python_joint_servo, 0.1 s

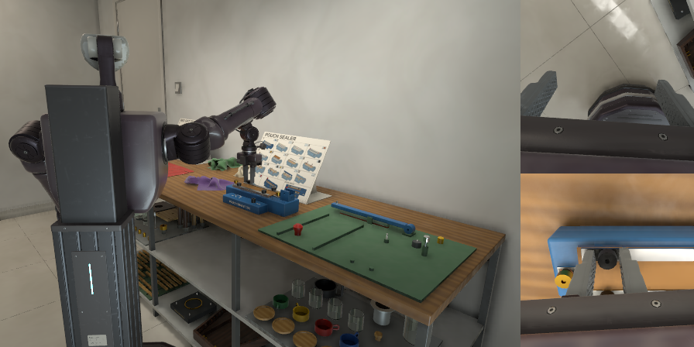R joints -54 134 37 78 -71 28 158, 544 -412 845, 0 0 -100, -68 -73 0, 26. L joints 23 -5 7 77 -37 -102 33, 554 185 648, 0 0 -100, 0 -100 0, 110. Torso joints 580. Base. Camera -956 -354 1237, 97 -7 -23, -7 -100 2
right.servo_j([-0.939, 2.333, 0.649, 1.357, -1.231, 0.493, 2.759])
right.gripper.move(0.026)
left.servo_j([0.403, -0.091, 0.118, 1.351, -0.652, -1.786, 0.568])
left.gripper.move(0.110)
torso.move(0.580)
base.move(0.000, 0.000, 0.000)

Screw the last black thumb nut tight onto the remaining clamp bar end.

right.servo_j([-0.932, 2.338, 0.631, 1.363, -1.215, 0.502, 2.672])
right.gripper.move(0.035)
